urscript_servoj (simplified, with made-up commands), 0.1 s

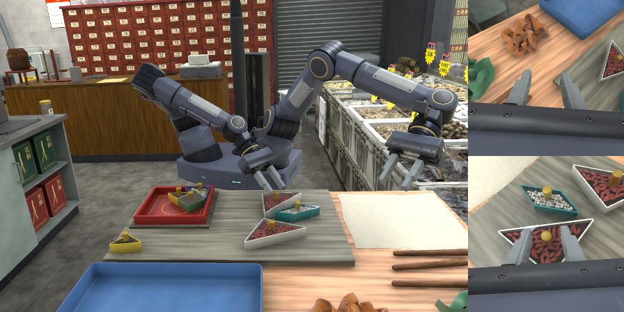R joints -22 62 42 106 62 -31 79, 360 272 84, 31 68 -66, 91 -42 0, 40. L joints 31 34 -46 64 71 84 71, 485 590 199, 73 -35 -59, -44 -90 0, 40. Torso joints 449. Camera 1281 583 538, -85 -40 -34, -41 91 -5
right: servoj([-0.3883, 1.0869, 0.7343, 1.8415, 1.0854, -0.5333, 1.3747])
right: rq_move(162)
left: servoj([0.5350, 0.5915, -0.8098, 1.1241, 1.2391, 1.4699, 1.2440])
left: rq_move(161)
set_torso([0.449])

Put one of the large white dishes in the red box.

right: servoj([-0.3821, 1.1240, 0.7348, 1.8332, 1.0270, -0.5443, 1.4065])
